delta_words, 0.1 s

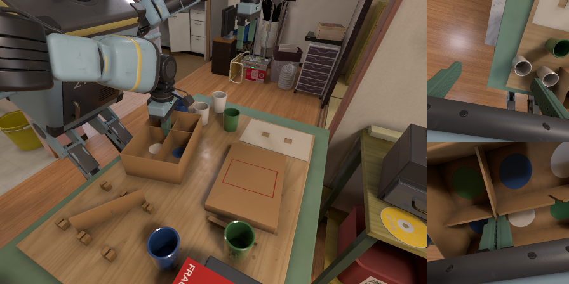R -132 417 545, 0 100 0, -20 0 -98, 1. L 126 211 834, 0 100 0, -44 0 -90, 110. Base. Camera 477, 2 64 77, 100 -4 0

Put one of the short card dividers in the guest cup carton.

R left 1 down 2 tipaway 0 close 1 L right 1 tipaway 0 B500500500
